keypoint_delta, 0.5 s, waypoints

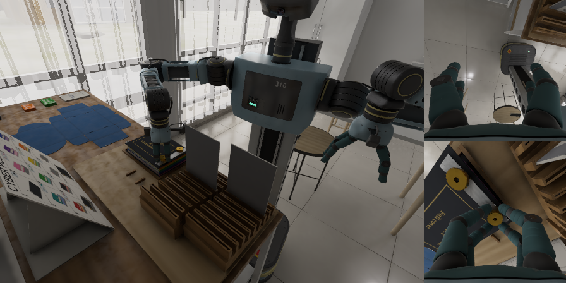R -156 493 641, 0 100 0, 16 0 -99, 10, tips 19 -13 131, 19 13 131, -19 13 131, -19 -13 131. L 383 342 446, 0 100 0, -85 0 53, 112, tips 19 66 131, 19 -66 131, -19 -66 131, -19 66 131. Base. Camera 576, 3 55 84, 100 -5 0

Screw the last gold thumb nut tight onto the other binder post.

R500501500503500491499500510t500505500i500495500m500493500r500506500 L500500500 B500500500
